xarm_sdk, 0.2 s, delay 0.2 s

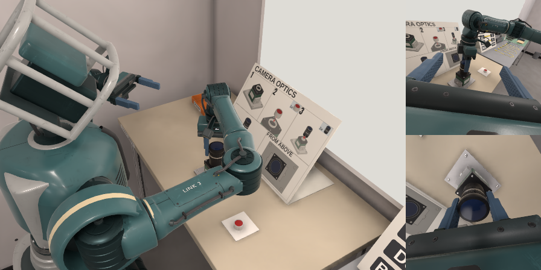R 464 76 120, 0 0 -100, -82 58 0, 49. L 316 250 280, 59 -80 -7, -81 -59 -4, 110. Base. Camera 17 -680 854, 37 70 -60, 88 -48 -2
right.set_servo_cartesian([464.5, 76.0, 120.5, -180.0, 0.1, -125.2])
right.set_gripper_position(379)
left.set_servo_cartesian([316.2, 249.7, 279.9, -151.9, -85.5, -81.9])
left.set_gripper_position(850)
base.move(0.0, 0.0, 0.0)

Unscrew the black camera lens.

right.set_servo_cartesian([464.4, 76.1, 120.4, -180.0, 0.1, -155.2])
right.set_gripper_position(495)
base.move(-0.1, 0.0, 0.0)
